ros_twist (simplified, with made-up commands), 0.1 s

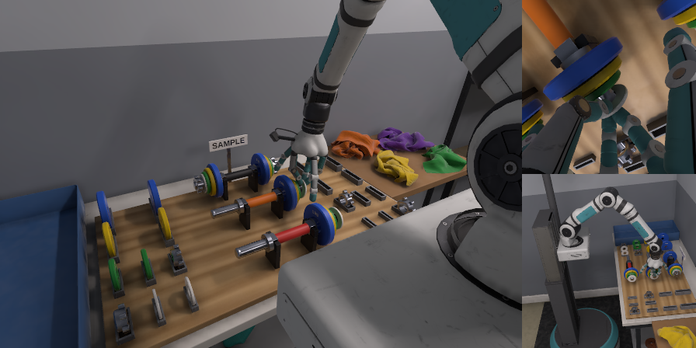R 593 -131 112, 0 12 -99, 1 -99 -12, 1, tips 0 -7 145, 91 -30 145, 6 8 147, -5 7 147, -89 -29 145. Base. Camera -9 324 561, 76 -41 -50, -46 -89 1

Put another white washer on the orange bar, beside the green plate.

twist: {linear: {x: 0.000, y: 0.000, z: 0.000}, angular: {x: 0.25, y: -0.04, z: -0.08}}
gripper: {position: 0.010}
thumb: {thumb_x: 0.000, thumb_y: -0.129, thumb_z: 0.130}
index: {index_x: 0.000, index_y: 0.000, index_z: 0.000}
middle: {middle_x: 0.073, middle_y: 0.111, middle_z: 0.113}
ring: {ring_x: -0.077, ring_y: 0.104, ring_z: 0.122}
little: {little_x: 0.000, little_y: 0.000, little_z: 0.000}
cmd_vel: {linear: {x: 0.000, y: 0.000}, angular: {z: 0.00}}
